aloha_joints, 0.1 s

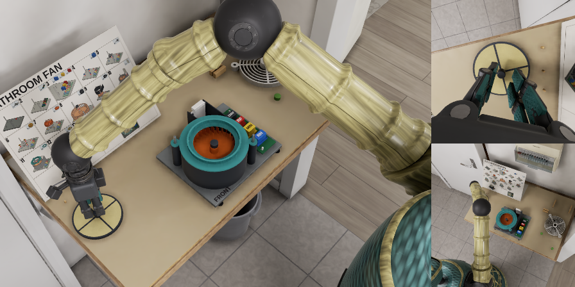R joints 125 -3 26 85 -28 -45 -8, 815 39 920, 1 0 -100, 72 -70 0, 30. Torso joints 648. Base. Camera 242 423 2008, 29 -52 -80, -87 -49 0
[2.175, -0.058, 0.458, 1.478, -0.486, -0.792, -0.132, 0.27, 0.648, 0.000, 0.000, 0.000]

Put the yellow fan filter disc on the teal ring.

[2.174, -0.058, 0.456, 1.481, -0.488, -0.786, -0.130, 0.27, 0.648, 0.000, 0.000, 0.000]
